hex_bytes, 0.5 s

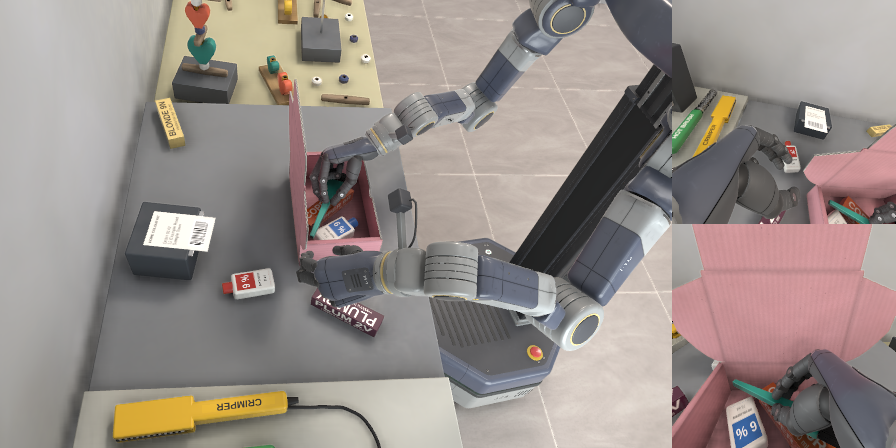R 68 823 671, -24 77 -59, -97 -17 16, 5, tips 14 35 124, 23 51 124, 6 59 126, -10 42 58, -22 41 52. L 54 710 457, -20 70 69, 91 -12 39, 30, tips 15 -24 125, 24 -69 125, 7 -70 126, -10 -40 66, -21 -39 59. Base. Camera 888, 8 80 59, 99 -10 0

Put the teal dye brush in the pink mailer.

79E7E987F800800800FFF7F67C98167FF81280C80480D8098017F180F8087F380E800800800800800800AF8800800800800800800800800800800800800800800800800800800
